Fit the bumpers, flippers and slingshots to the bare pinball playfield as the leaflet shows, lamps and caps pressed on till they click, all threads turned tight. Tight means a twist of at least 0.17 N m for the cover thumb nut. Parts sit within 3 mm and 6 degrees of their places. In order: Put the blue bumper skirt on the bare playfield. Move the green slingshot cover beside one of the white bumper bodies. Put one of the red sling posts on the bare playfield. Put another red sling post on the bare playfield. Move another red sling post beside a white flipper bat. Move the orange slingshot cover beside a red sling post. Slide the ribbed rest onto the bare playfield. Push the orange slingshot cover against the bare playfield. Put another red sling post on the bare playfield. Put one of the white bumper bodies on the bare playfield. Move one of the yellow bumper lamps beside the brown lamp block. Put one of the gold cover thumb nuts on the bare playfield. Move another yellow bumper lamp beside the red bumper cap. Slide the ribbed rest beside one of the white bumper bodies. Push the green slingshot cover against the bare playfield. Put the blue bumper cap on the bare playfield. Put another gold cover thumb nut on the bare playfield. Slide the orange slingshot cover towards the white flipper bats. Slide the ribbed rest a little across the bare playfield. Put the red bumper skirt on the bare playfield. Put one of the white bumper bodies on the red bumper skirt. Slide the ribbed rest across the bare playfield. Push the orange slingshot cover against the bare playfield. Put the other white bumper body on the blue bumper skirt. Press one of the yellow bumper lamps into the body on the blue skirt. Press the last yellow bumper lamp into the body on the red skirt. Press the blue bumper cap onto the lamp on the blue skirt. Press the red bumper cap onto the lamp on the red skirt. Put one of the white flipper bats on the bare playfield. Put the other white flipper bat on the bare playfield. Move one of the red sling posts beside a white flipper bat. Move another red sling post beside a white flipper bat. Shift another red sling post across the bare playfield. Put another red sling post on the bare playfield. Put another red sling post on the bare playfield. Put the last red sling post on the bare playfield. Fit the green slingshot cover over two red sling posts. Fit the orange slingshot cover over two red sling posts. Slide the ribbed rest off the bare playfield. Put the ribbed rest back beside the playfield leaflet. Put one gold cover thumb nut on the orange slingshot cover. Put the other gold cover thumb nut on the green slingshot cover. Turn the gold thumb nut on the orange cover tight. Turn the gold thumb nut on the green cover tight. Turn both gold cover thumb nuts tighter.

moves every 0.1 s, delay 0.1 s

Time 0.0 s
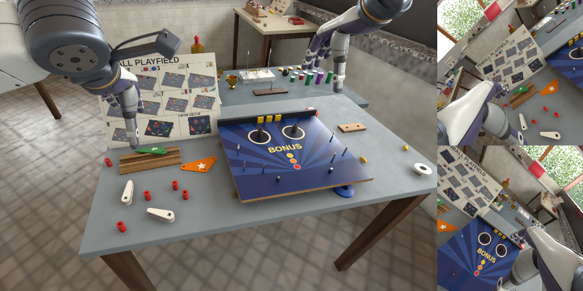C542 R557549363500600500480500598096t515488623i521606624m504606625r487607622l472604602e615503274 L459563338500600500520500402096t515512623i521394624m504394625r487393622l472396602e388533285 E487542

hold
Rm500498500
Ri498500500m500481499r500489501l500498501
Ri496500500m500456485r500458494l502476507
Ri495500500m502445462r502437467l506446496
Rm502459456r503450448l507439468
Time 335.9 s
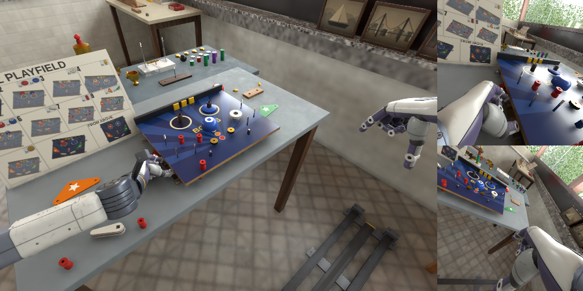C544 R591581334500600500470500595072t515488623i515606623m506543575r490540566l479539559e635576251 L460628361561563548562501421021t516479624i515431625m506456564r491459557l479460552e381592267 E487544

L482502499
L481502499500498500500
L481502499r500499499l500499499
L480502499499498500500e490493491
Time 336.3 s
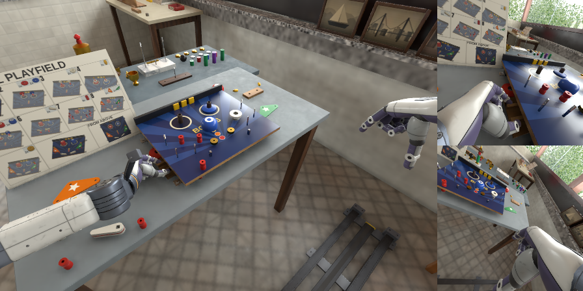C544 R591581334500600500470500595072t515488623i515606623m506543575r490540566l479539559e635576251 L454628361560563550564501423022t516480624i515431625m506455563r490458556l478459551e378591264 E487544

L480502498e490491492
L480502498
L481502497500499500500
L486502493500500500500
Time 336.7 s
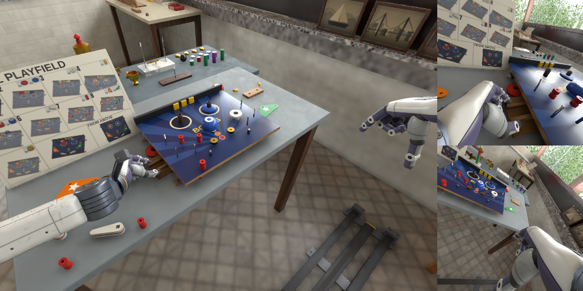C544 R591581334500600500470500595072t515488623i515606623m506543575r490540566l479539559e635575251 L448628360559563550564500423022t516480624i515431625m506455563r490458556l478458551e374588261 E487544

L493502487499501500500
L500502484499503500500
L503502485499503500500
L504502490
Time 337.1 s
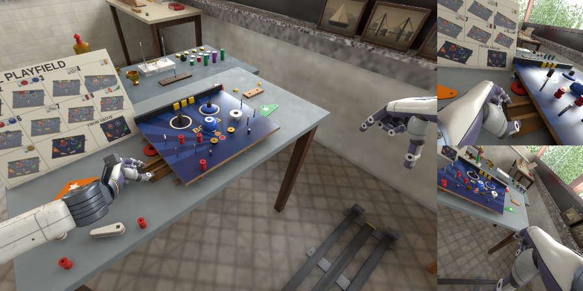C544 R591581334500600500470500595072t515488623i515606623m506543575r490540566l479539559e635575251 L446628355561563549562501422022t516479624i515430625m506455563r490458556l478458551e372587256 E487544

hold
L501502498
hold
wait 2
L501501499t501488498i502512498
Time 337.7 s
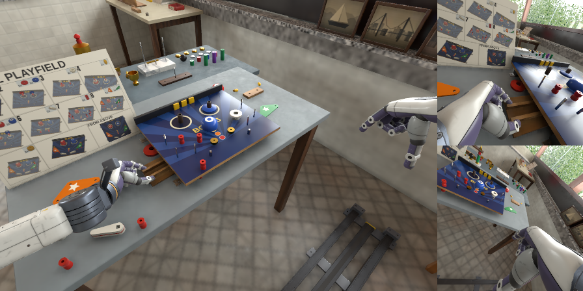C544 R591581334500600500470500595072t515488623i515606623m506543575r490540566l479539559e635575251 L446628354561563548562501422022t516479624i515430625m506455563r490458556l478458551e372588256 E487544

L501500499t499500500i500501500
L501499499t500502500i500498500
L500499499500501500500t500504500i500496500
Lt500509500i500490500m500501503r500501502l500501501
L499498500i500490500m500500506r500503503l501503503
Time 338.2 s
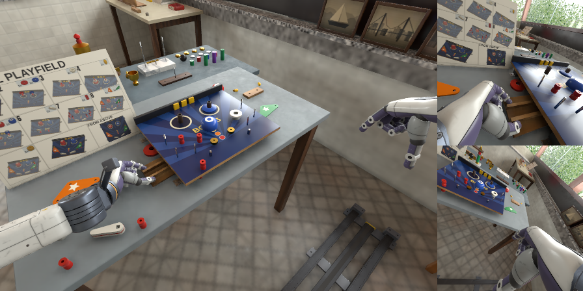C544 R591581334500600500470500595072t515488623i515606623m506543575r490540566l479539559e635575251 L446628353561563548561500421033t515486624i515422626m506456565r490458557l478459551e372587256 E487544

L499494500t499504500i500494500m500500506r500502506l500501504
L497489498m500500506l500501503
L490485492t500499500m500501505r500500503l501501505e491485492
L483483487m500501504r500500502
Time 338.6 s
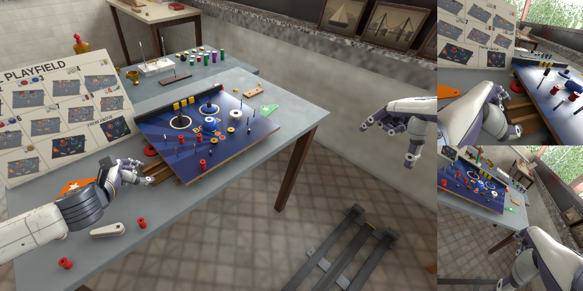C544 R591581334500600500470500595072t515488623i515606623m506543575r490540566l479539559e635575251 L445624352561563548561500421036t515488624i515419625m506456572r490460562l478461556e370585254 E487544

L483486486r500500502l501500504
L488491490r500500502l500500502
L494496495m500500501r500500502
Lr500500502
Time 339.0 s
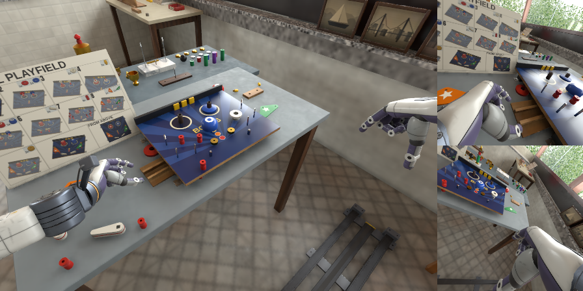C544 R591581334500600500470500595072t515488623i515606623m506543575r490540566l479539559e635576251 L440620348561563548561500421036t515488624i515419625m506457574r490460565l479461559e366580249 E487544

hold
hold
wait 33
L500493500
L500484500
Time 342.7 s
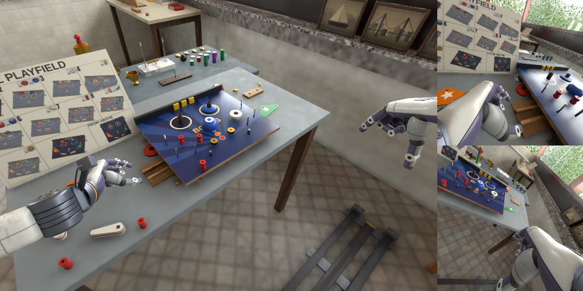C544 R591581334500600500470500595072t515488623i515606623m506543575r490540566l479539559e635576251 L440619348561563548561500421036t515488624i515419625m506457574r490460566l479461560e366580249 E487544

L500469500
L500461500
L500463500
L500475500e497486502
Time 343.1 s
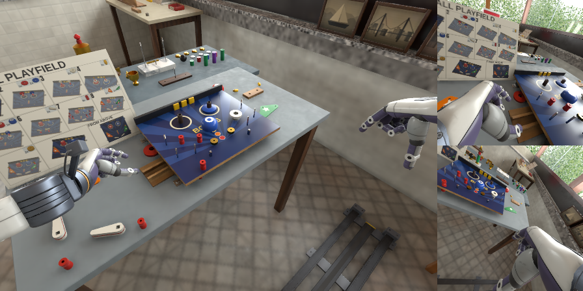C544 R591581334500600500470500595072t515488623i515606623m506543575r490540566l479539559e635576251 L439607348561563548561500421036t515488624i515419625m506457574r490460566l479461560e365575249 E487544

L500487500
hold
hold
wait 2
B501497502
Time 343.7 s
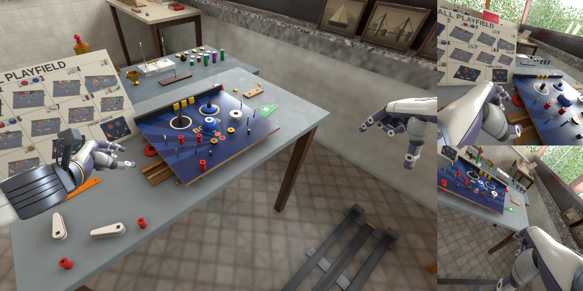C544 R591581334500600500470500595072t515488623i515606623m506543575r490540566l479539559e635576251 L440604348561563548561500421036t515488624i515419625m506457574r490460566l479461560e364572250 E487544

B504492506
B507485512
B510478517
B513472522
